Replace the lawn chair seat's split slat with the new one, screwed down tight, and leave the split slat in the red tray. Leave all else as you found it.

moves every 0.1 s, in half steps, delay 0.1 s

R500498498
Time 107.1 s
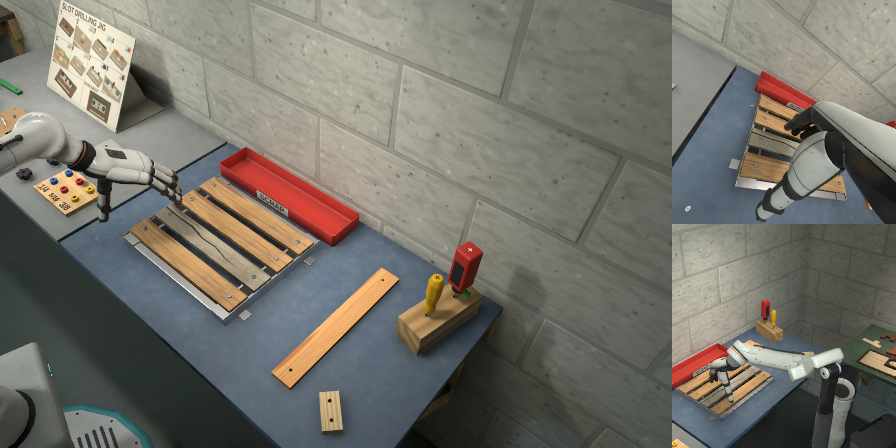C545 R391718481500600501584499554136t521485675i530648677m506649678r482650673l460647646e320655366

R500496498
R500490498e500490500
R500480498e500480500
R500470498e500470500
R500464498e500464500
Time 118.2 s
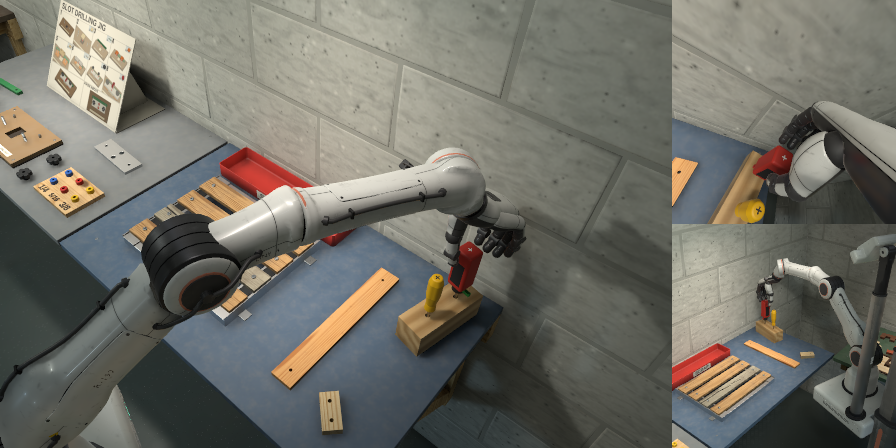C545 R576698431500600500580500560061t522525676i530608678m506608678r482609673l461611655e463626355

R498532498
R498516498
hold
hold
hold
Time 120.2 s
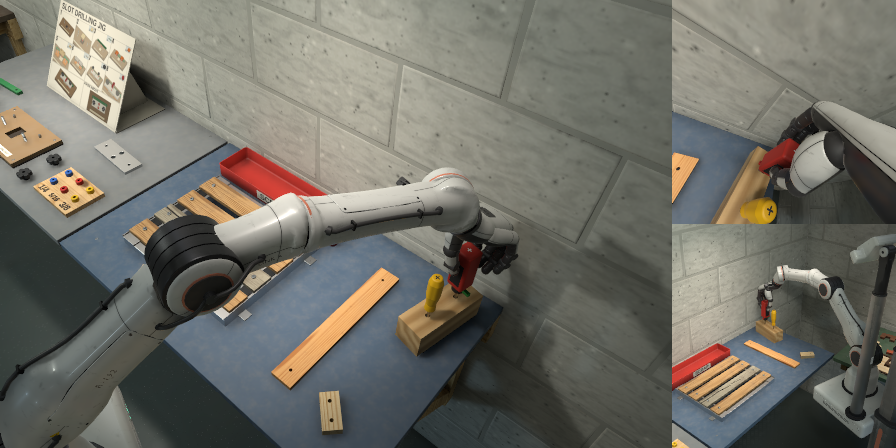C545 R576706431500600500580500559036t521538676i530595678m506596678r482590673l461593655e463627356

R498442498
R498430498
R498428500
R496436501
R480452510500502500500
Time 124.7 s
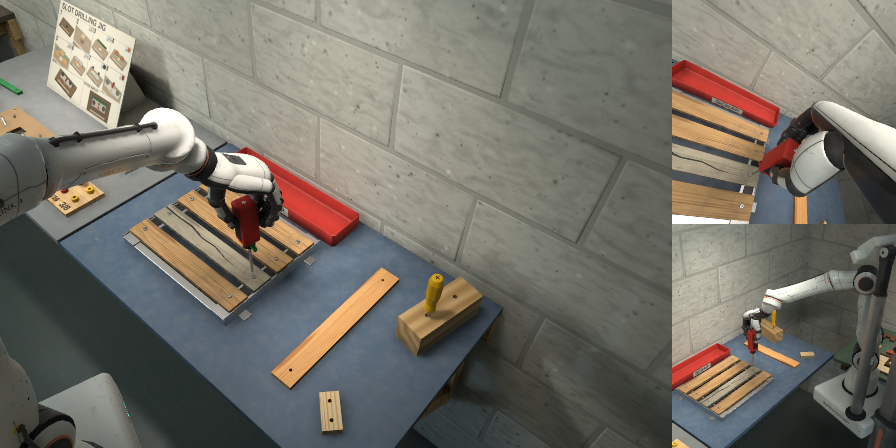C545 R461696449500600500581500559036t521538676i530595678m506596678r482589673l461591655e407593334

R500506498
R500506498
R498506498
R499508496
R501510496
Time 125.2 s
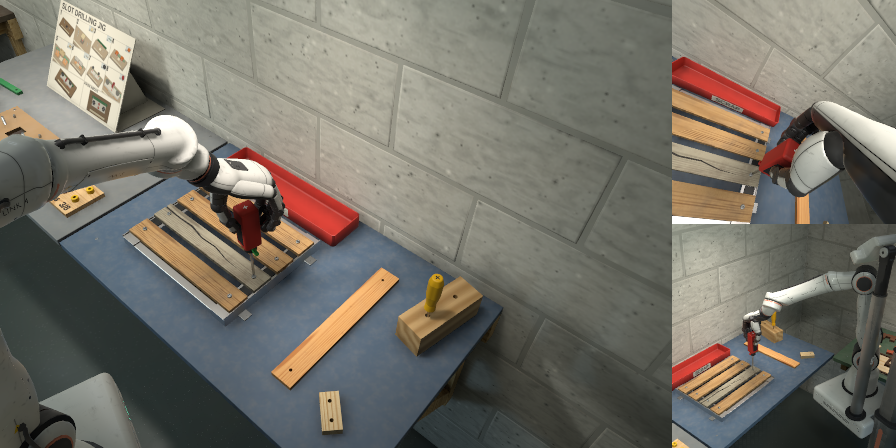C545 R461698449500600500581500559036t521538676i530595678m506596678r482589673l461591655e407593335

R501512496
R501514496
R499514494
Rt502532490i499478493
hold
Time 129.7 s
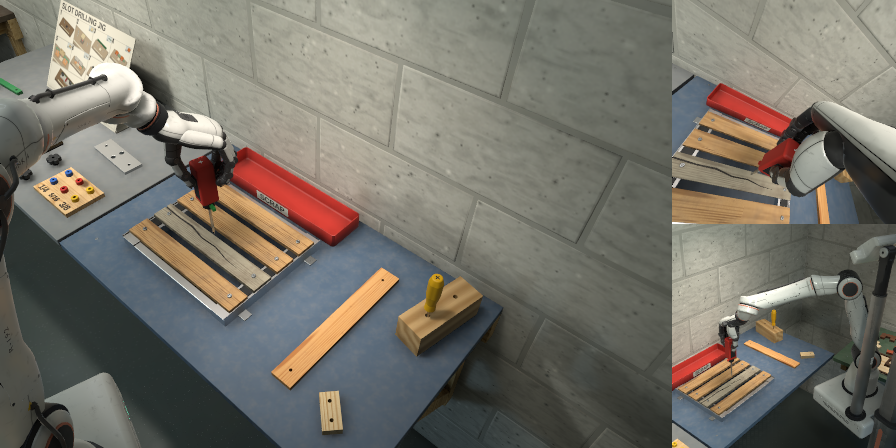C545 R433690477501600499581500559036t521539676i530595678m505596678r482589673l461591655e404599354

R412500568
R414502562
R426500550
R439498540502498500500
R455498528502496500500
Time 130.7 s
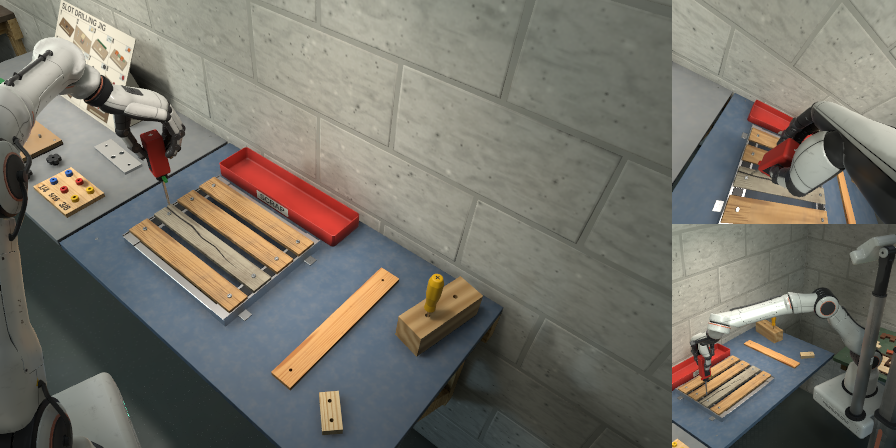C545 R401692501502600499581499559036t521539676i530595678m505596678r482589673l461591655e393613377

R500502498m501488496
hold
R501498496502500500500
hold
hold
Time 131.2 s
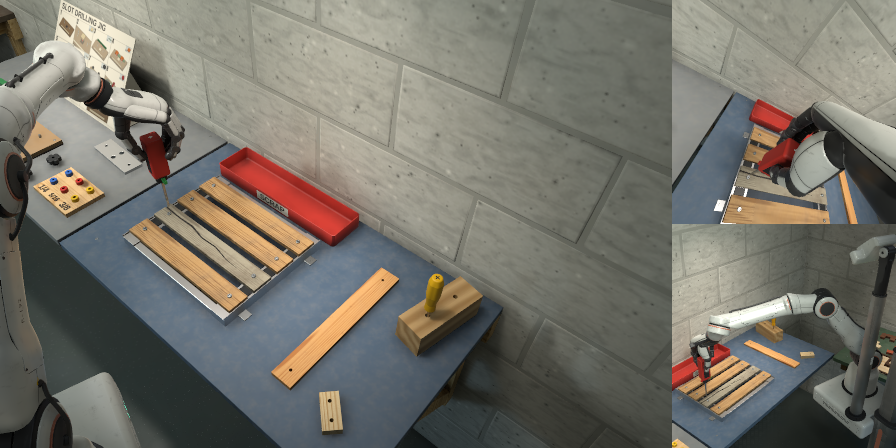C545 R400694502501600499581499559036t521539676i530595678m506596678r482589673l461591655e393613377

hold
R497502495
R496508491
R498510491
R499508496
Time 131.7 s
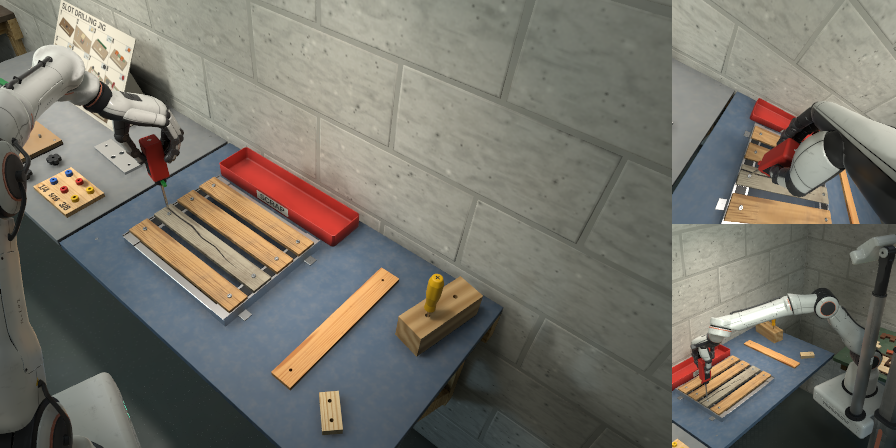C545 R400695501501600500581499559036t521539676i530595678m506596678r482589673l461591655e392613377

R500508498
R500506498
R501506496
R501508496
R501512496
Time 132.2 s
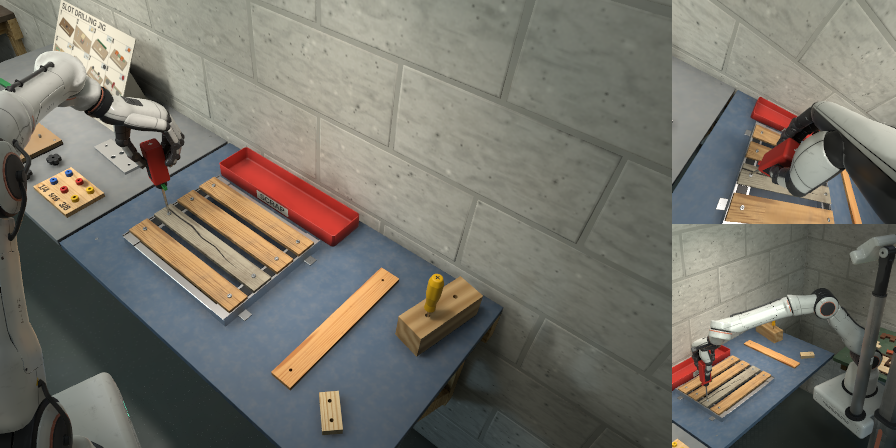C545 R400698501501600500581499559036t521539676i530595678m506596678r482589673l461591655e392613377

R501518496
R501520496
hold
hold
hold
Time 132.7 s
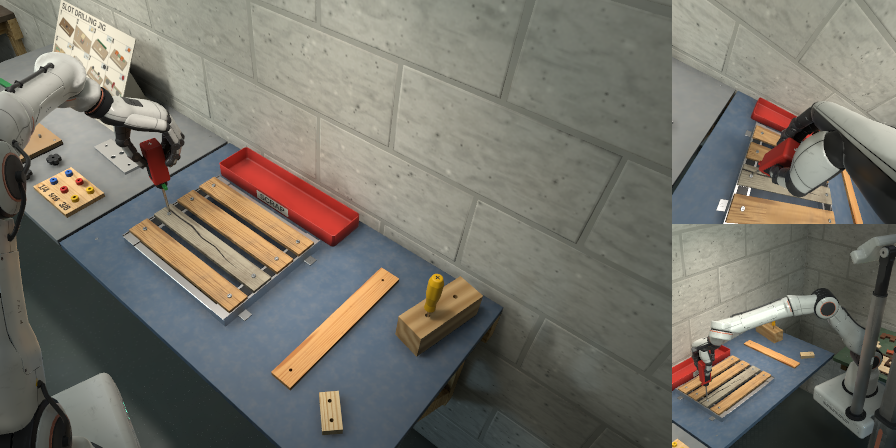C545 R400698501502600501581498559035t522539676i530595678m506596678r482589673l461591655e392613377

hold
R499518494
hold
hold
R501516494
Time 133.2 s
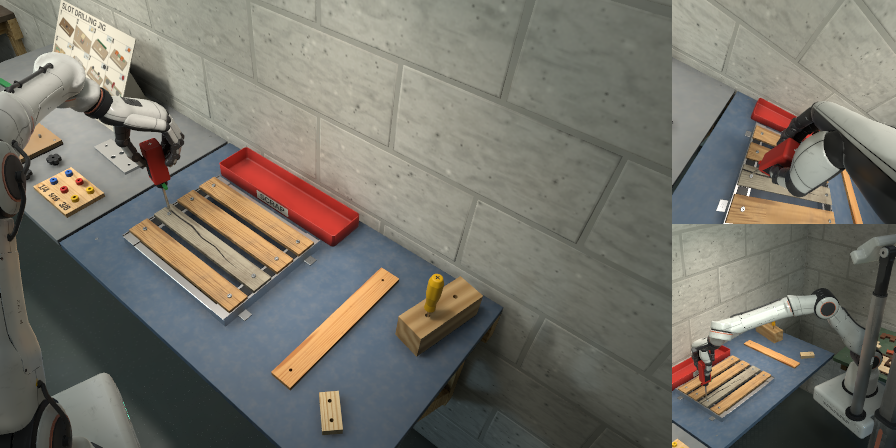C545 R400698501502600501581498559035t522539676i530595678m506596678r482589673l461591655e392613377

hold
hold
hold
hold
hold
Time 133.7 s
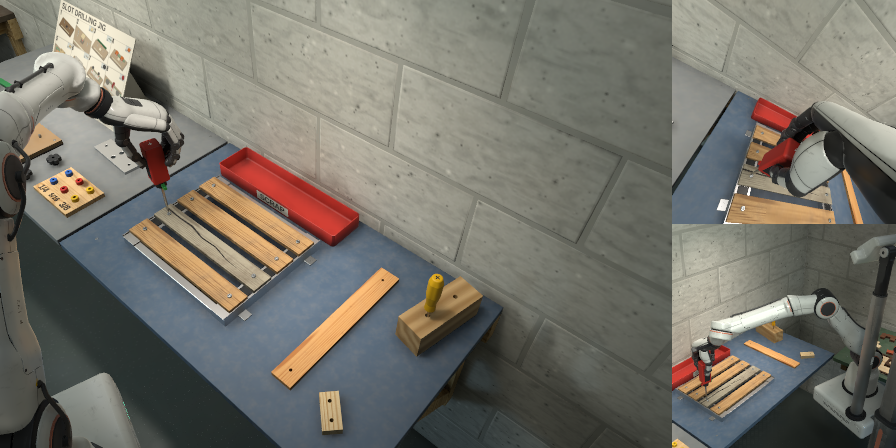C545 R399698501501600501581499559035t522539676i530595678m506596678r482589673l461591655e392613377

hold
R501514494
hold
hold
hold
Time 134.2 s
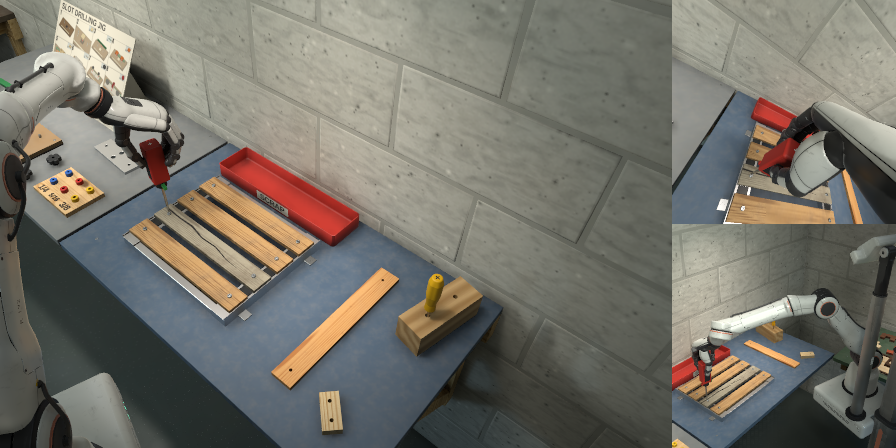C545 R399698501501600500581499559035t522539676i530595678m506596678r482589673l461591655e392613377

hold
Rt505534489
hold
hold
hold
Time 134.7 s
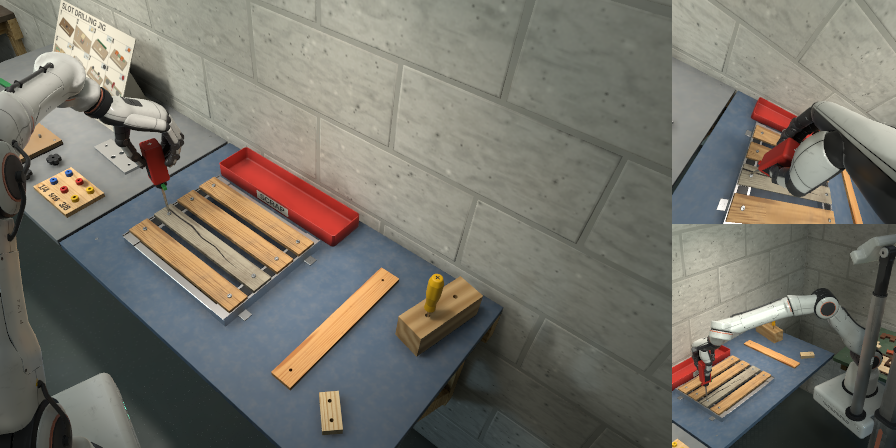C545 R399698501501600500581499559035t522539676i530595678m506596678r482589673l461591655e392613377

hold
hold
hold
R503518496
hold
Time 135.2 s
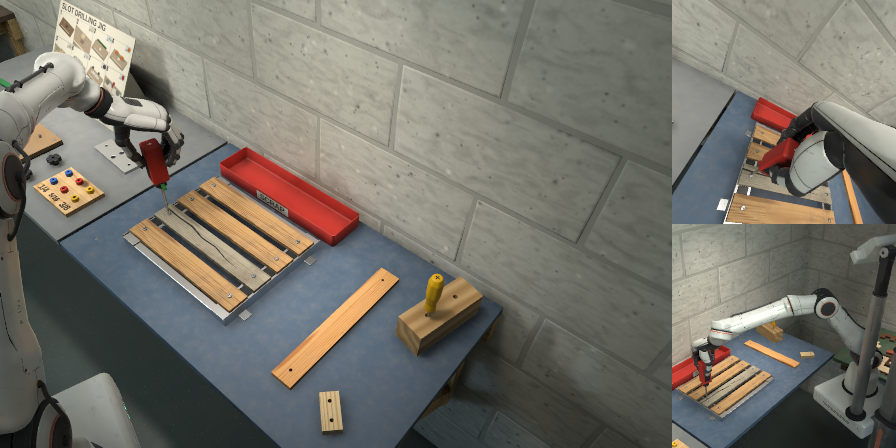C545 R399698501501600500581499559035t522539676i530595678m506596678r482589673l461591655e392613377

R501518494
hold
hold
hold
hold
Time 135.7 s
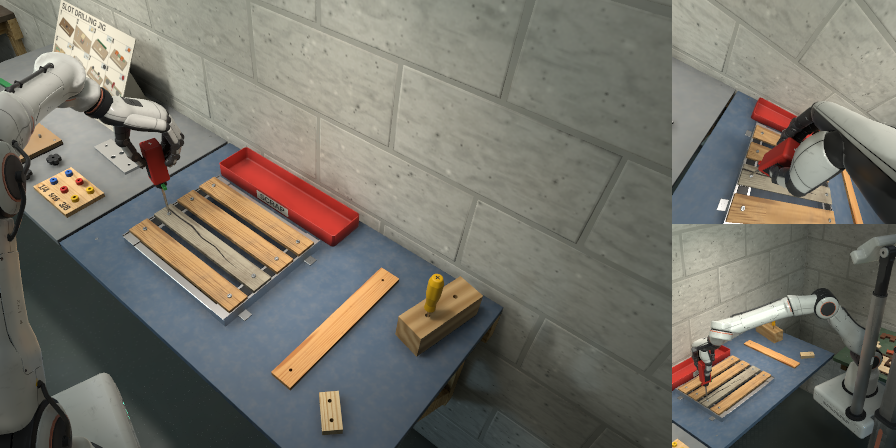C545 R399698501501600501581499559035t522539676i530595678m506596678r482589673l461591655e392613377

hold
hold
hold
hold
hold
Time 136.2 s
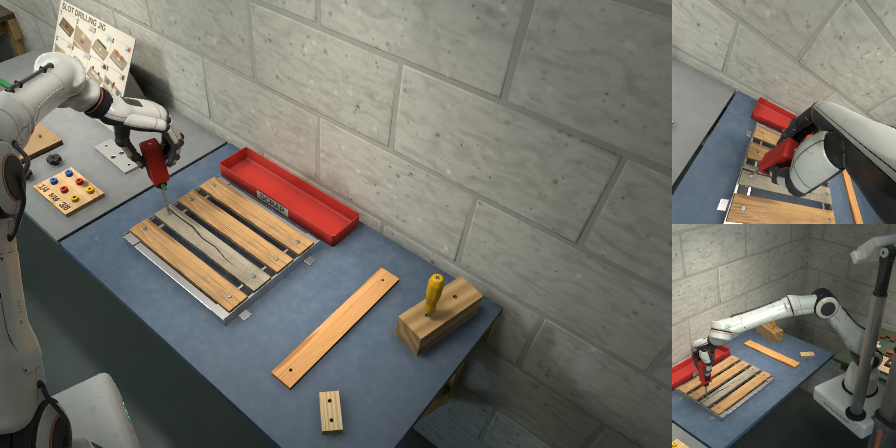C545 R399698501501600500581499559035t522539676i530595678m506596678r482589673l461591655e392613377

hold
hold
hold
hold
hold
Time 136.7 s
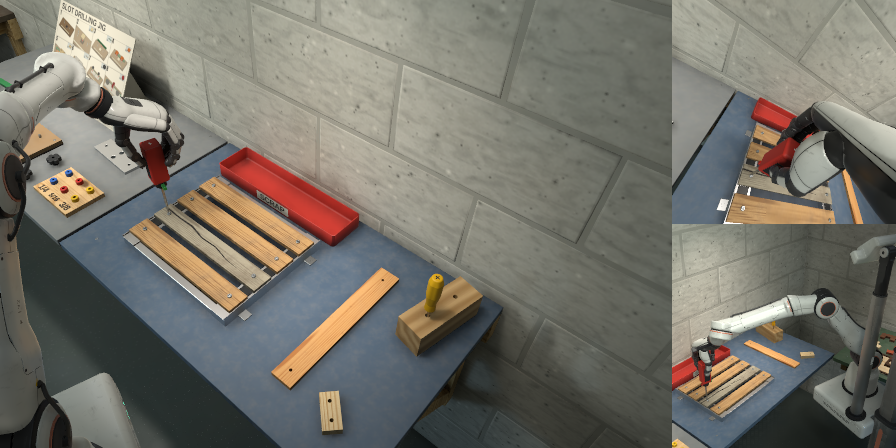C545 R399698501501600501581499559035t522539676i530595678m506596678r482589673l461591655e392613377

Rt503534489i499479494m500488496
hold
hold
hold
hold
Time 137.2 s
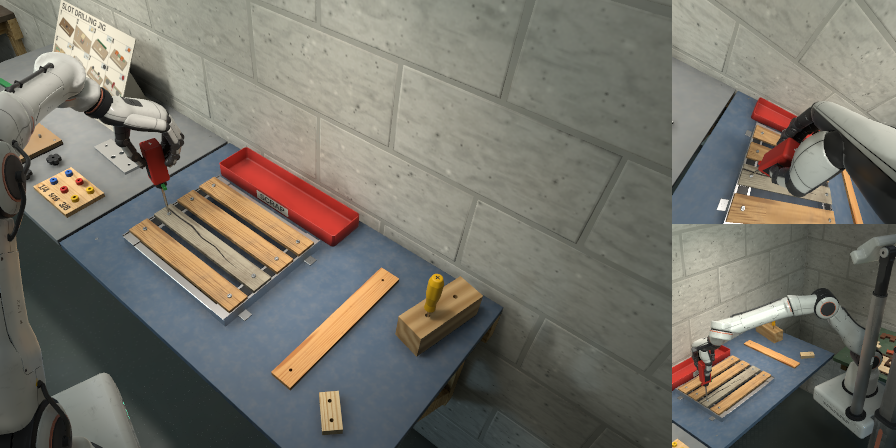C545 R399698501501600501581499559035t522539676i530595678m506596678r482589673l461591655e392613377

hold
hold
hold
hold
hold
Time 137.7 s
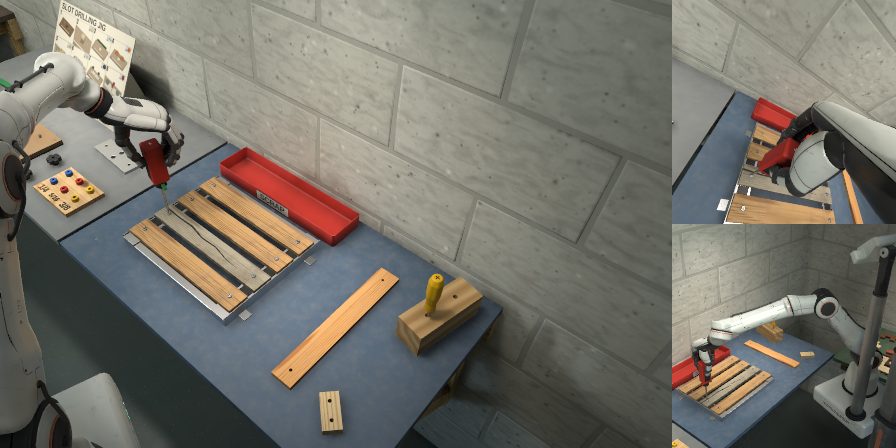C545 R399698501501600501581499559035t522539676i530595678m506596678r482589673l461591655e392613377

hold
hold
hold
hold
R501508494
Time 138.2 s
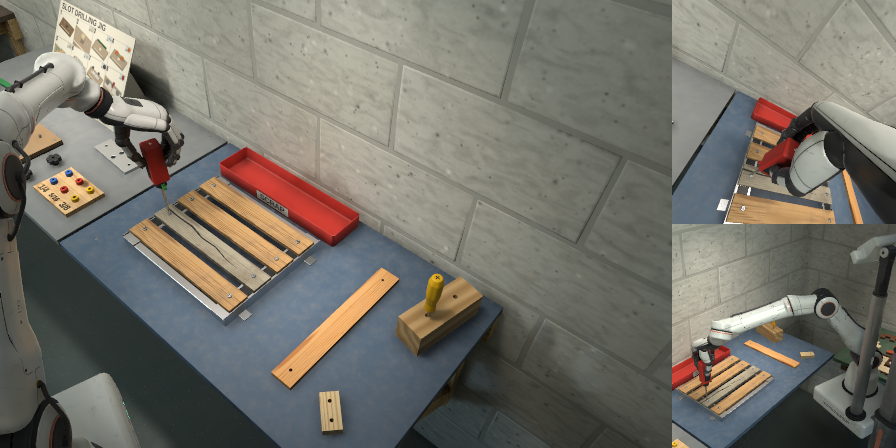C545 R399698501501600501581499559035t522539676i530595678m506596678r482589673l461591655e392613377

R501498494
R503490496
R503482496
R500476498
R500480498
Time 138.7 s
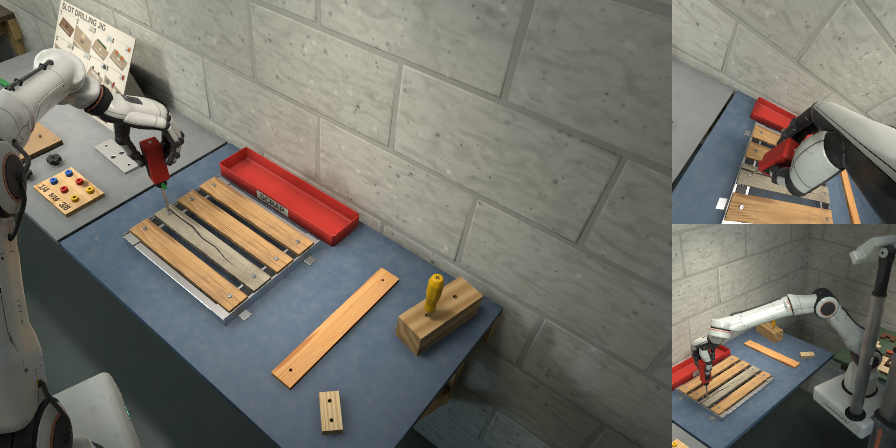C545 R400696501501600500581499559036t522539676i530596678m506596678r482589673l461591655e392613377

R500488498
R501492496
hold
hold
hold
R499506496
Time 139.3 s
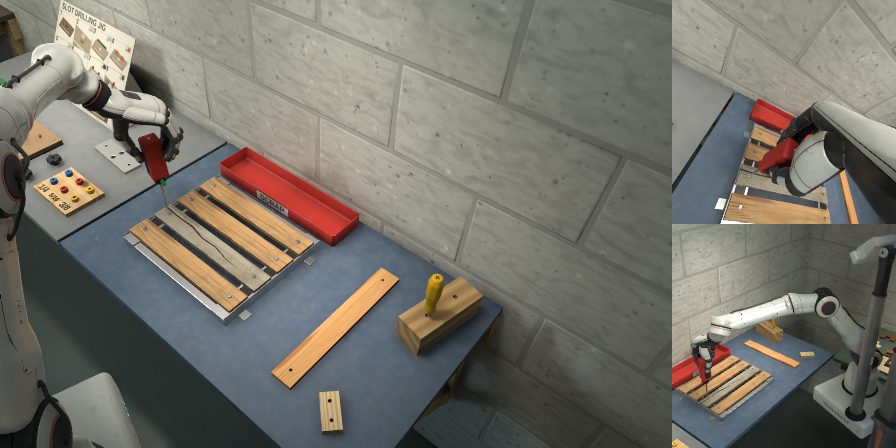C545 R400694501501600500581499559036t522539676i530596678m506596678r482589673l461591655e392613376

R499514496
R501512496
R500506498
R500506498
R500510498
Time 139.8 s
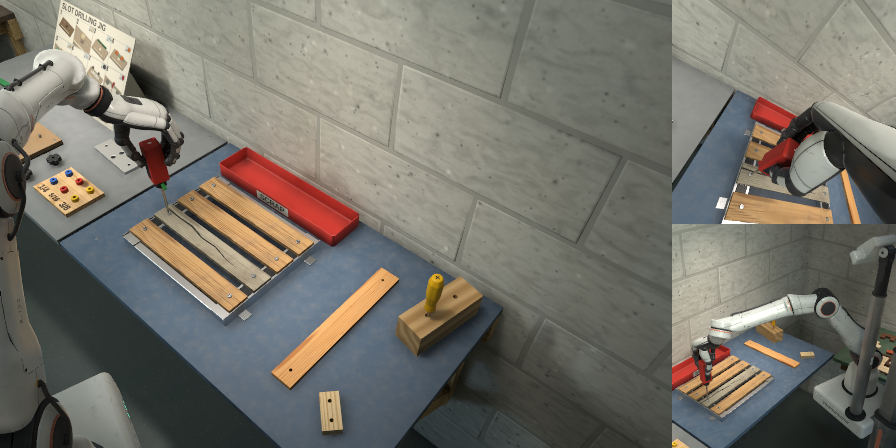C545 R400697501501600500581499559036t522539676i530596678m506596678r482589673l461591655e392613377

R501510496
R501510496
R499512496t502533489
hold
R501512496
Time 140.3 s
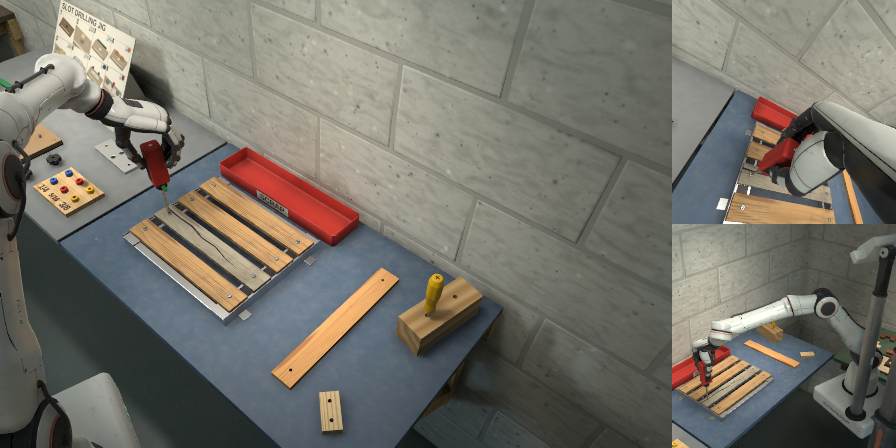C545 R399699501501600500581499559035t522539676i530596678m506596678r482589673l461591655e392613377

hold
hold
R501514496
hold
R501518496
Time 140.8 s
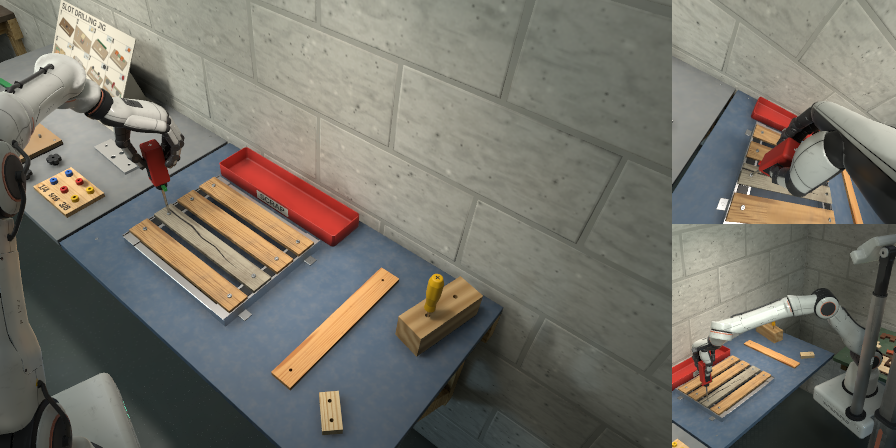C545 R399699501502600500581499559035t522539676i530596678m506596678r482589673l461591655e392613377

hold
R501518494
hold
hold
hold
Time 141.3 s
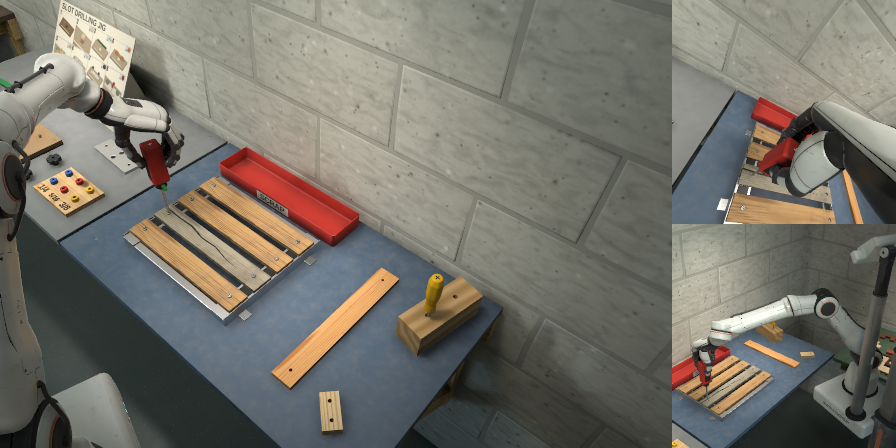C545 R399698501501600500581499559035t522539676i530596678m506596678r482589673l461591655e392613377

R501518494
hold
hold
hold
hold
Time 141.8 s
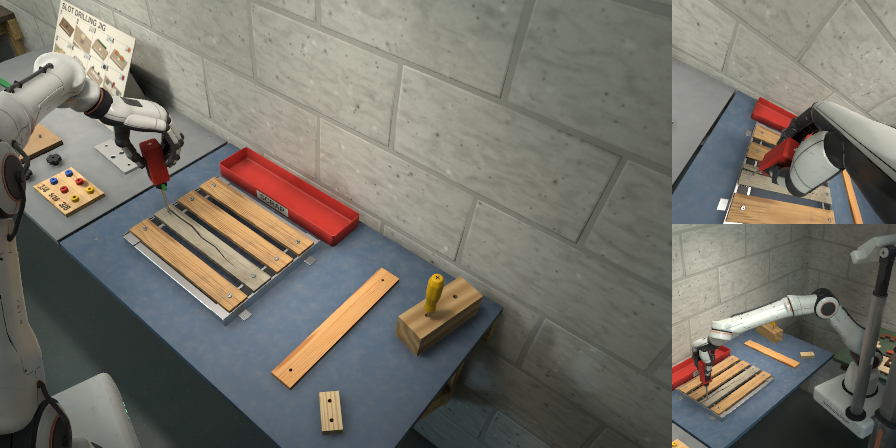C545 R399698501502600500581498559035t522539676i530596678m506596678r482589673l461591655e392613377

hold
R501520494
hold
R501520494
hold
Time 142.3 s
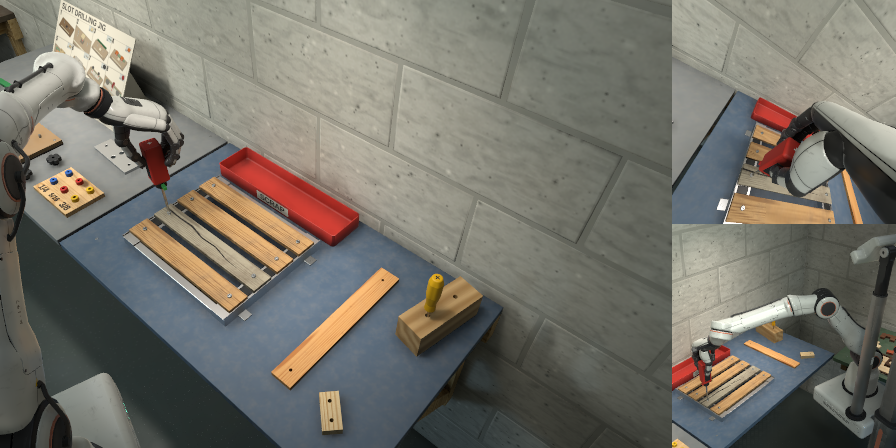C545 R399698501502600501581498559035t522539676i530596678m506596678r482589673l461591655e392613377

hold
R501518494
hold
hold
hold
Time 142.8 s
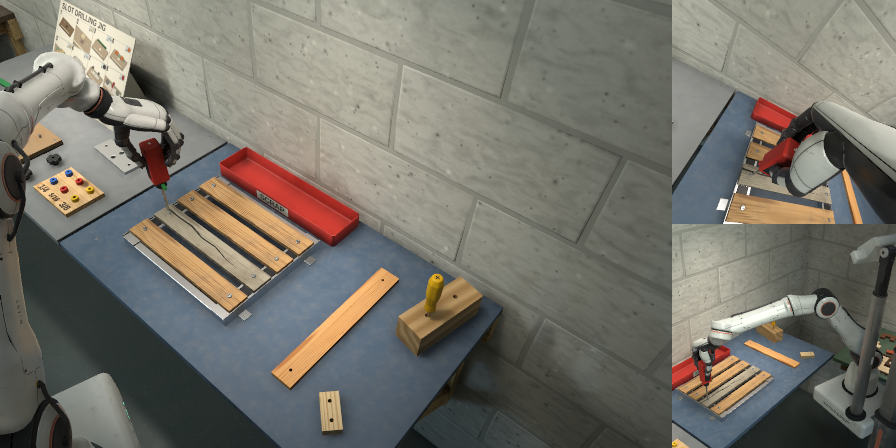C545 R399698501502600500581498559035t522539676i530596678m506596678r482589673l461591655e392613377

hold
hold
R501508494
R501496494
R503478496
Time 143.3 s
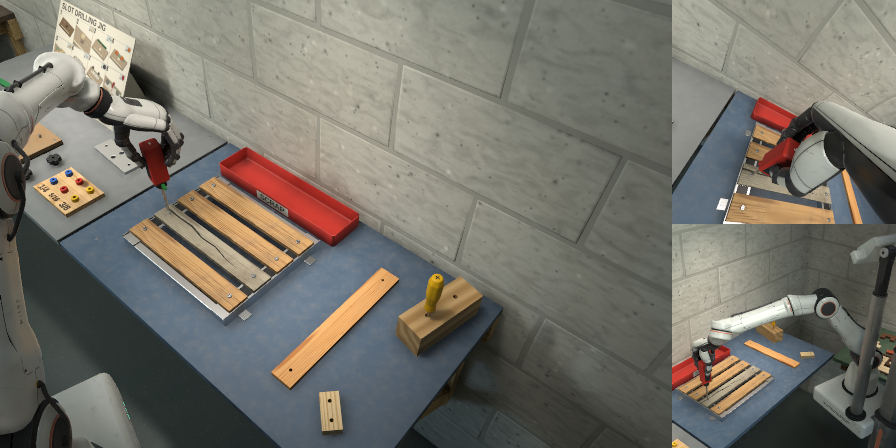C545 R399698501502600500581499559035t522539676i530596678m506596678r482589673l461591655e392613377

R507460497
R526456495500502500500
R549466492500504500500
R576478489500508500500
R597480485500510500500
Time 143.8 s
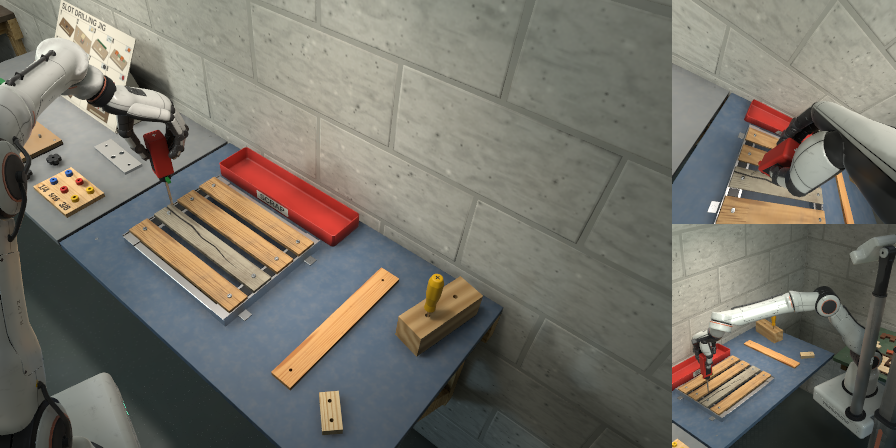C545 R405691500502600499582499558036t522539676i530596678m506596678r482589673l461591655e394611375

R608486481500508500500
R617486479500508500500
R619484476500508500500
R617484475
R618482473500502498500
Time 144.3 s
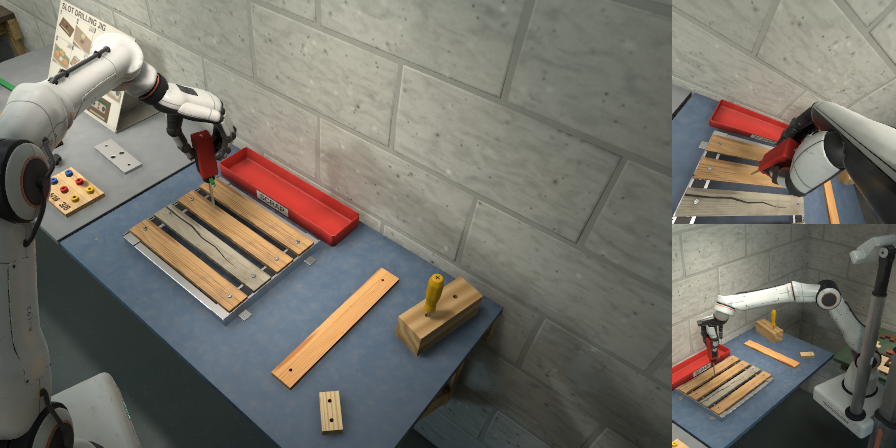C545 R435687495501600499586500551036t522539676i530596678m506596678r482589673l461591655e404608372

R616482471
R617484469
R617486467
R613486466502500498500
R614486462
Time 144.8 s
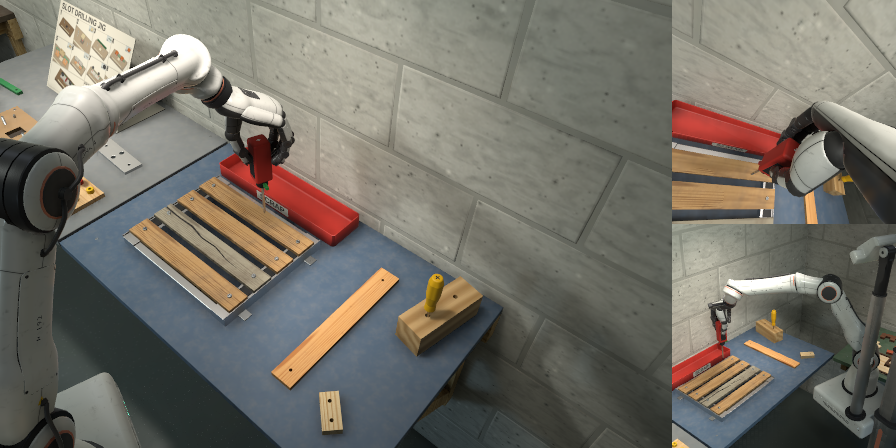C545 R468684487501600499586500551036t522539676i530596678m506596678r482589673l461591655e415607368

R613486458500498498500
R613488456500498498500
R613490456502498498500
R614490454502498498500
R610492451500498498500
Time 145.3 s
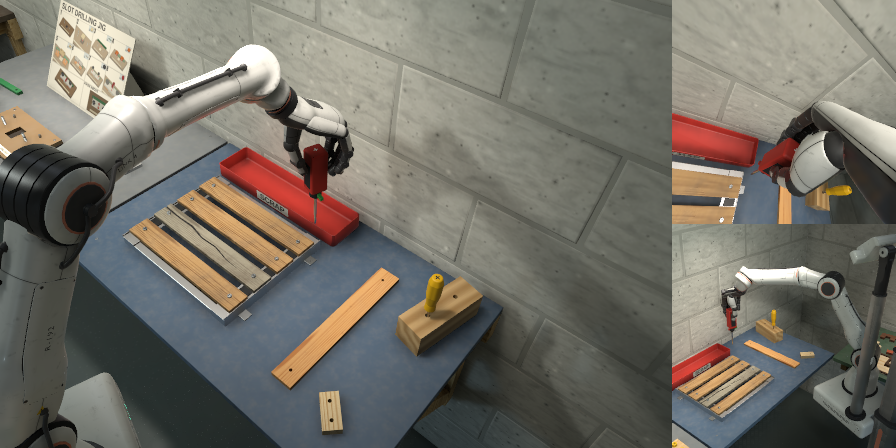C545 R500682477501600499585500552036t522539676i530596678m506596678r482589673l461591655e425607364

R609494447500498498500
R609494445502496498500
R610494443502496498500
R606498440500496498500
R605498436
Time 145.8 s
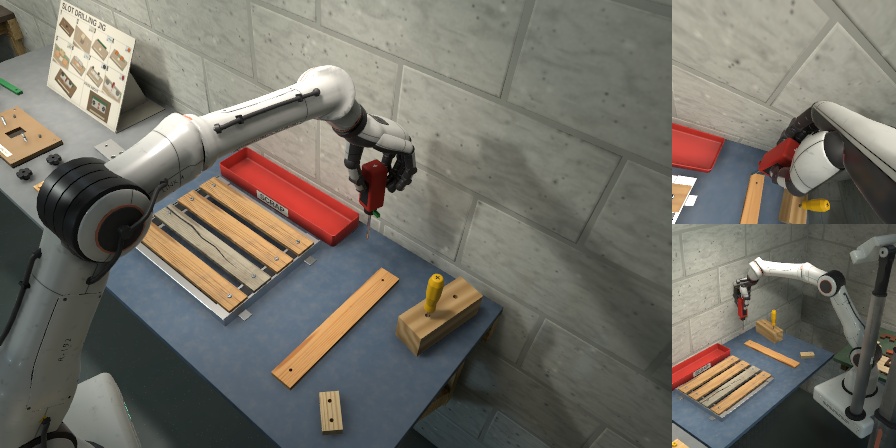C545 R530681463501600499583500556036t522539676i530596678m506596678r482589673l461591655e438611362

R602498433502498498500
R600500433502496498500
R601502427500496498500
R595504428500498498500
R581506435500498498500
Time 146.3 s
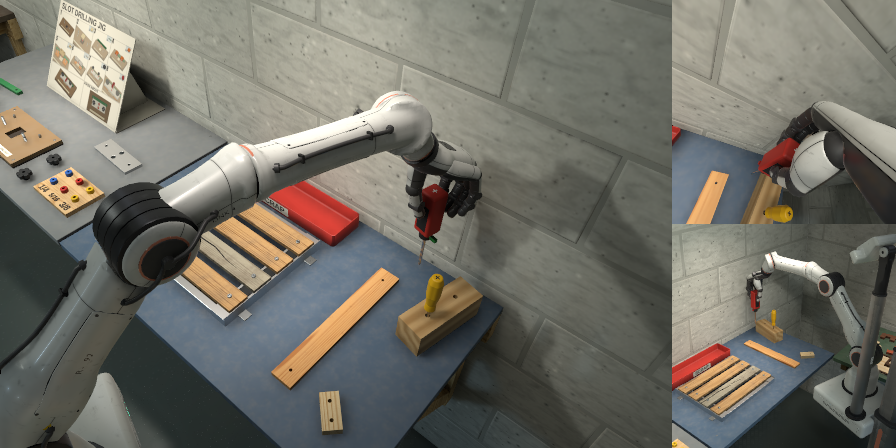C545 R562682442501600499581500559036t522539676i530596678m506596678r482589673l461591655e455620358

R563508444500498498500
R543514458
R526516473502500498500
R511510488
hold
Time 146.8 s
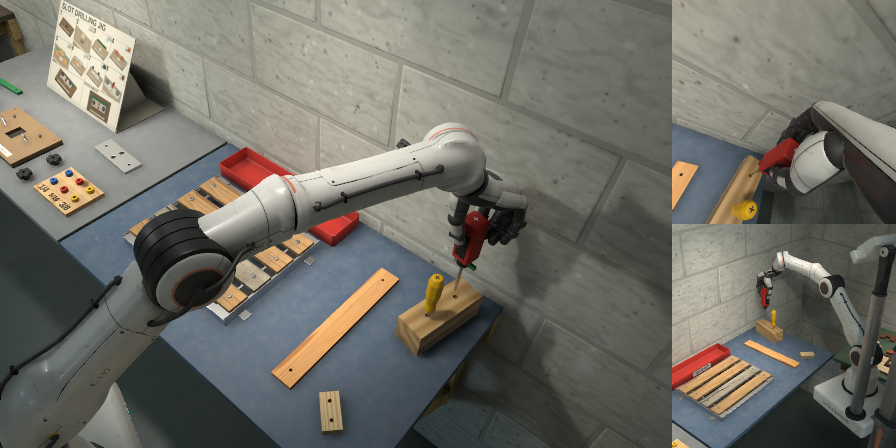C545 R575687431501600500580499560036t522539676i530596678m506596678r482589673l461591655e461624355

Rt504534489
hold
hold
hold
R496496499
hold
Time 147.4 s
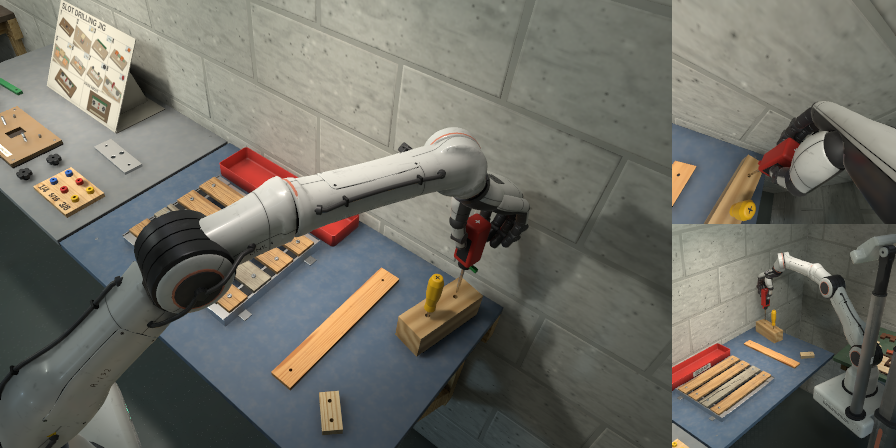C545 R576687431502600500580498560036t522539676i530596678m506596678r482589673l461591655e461624355

hold
hold
R496506497
R496516497
R496520497
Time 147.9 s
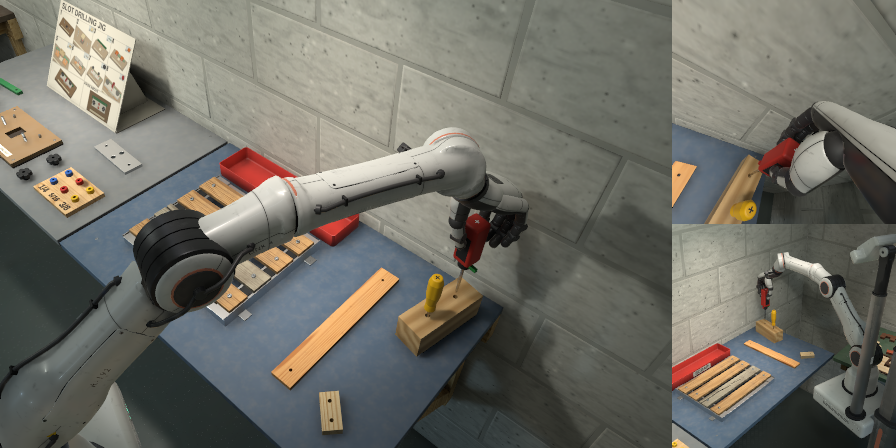C545 R575688431502600500580498560036t522539676i530596678m506596678r482589673l461591655e461624355

R498520498
R498526498
R498534498
R496542497
R496546499
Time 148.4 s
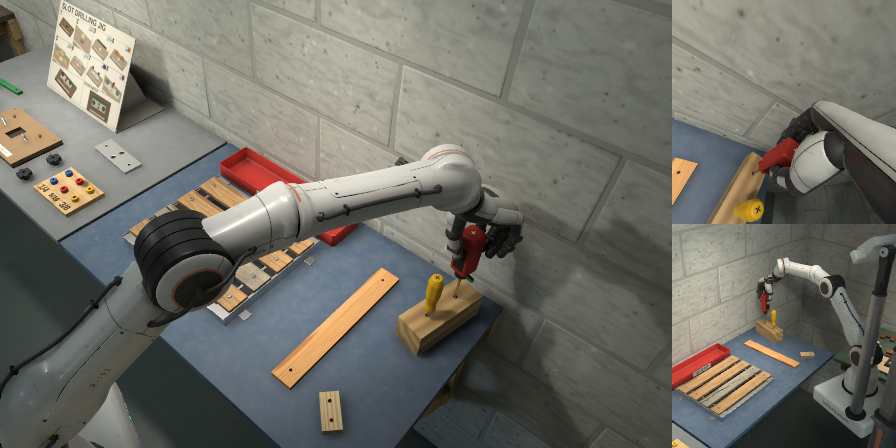C545 R575696431502600500580498560036t522539676i530596678m506596678r482589673l461591655e461624355

R496540499
R498530498
R498514498
hold
hold
